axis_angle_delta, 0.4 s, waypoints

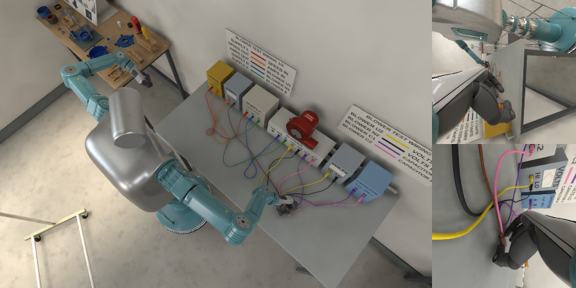R 333 -647 2, -27 -58 -77, 91 -42 1, 12, tips 17 27 106, 17 66 107, 7 43 74. L 380 424 139, 58 -27 -77, 42 91 0, 13, tips 17 -27 107, 17 -67 108, 6 -44 74. Base. Camera 22 -631 1358, 23 35 -91, 68 -72 -11

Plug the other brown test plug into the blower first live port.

right position: -0.1 0.0 -0.2; rotation: -0.04 1.00 0.07 0.6; gripper: 0.6; thumb: 0.0 0.5 0.0; index: 0.0 -0.2 0.1; middle: 0.0 0.0 0.0
left position: 0.0 -0.1 0.0; gripper: 1.3; thumb: 0.0 0.0 0.0; index: 0.0 0.0 0.0; middle: 0.0 0.0 0.0
base: 0.0 0.0 0.0
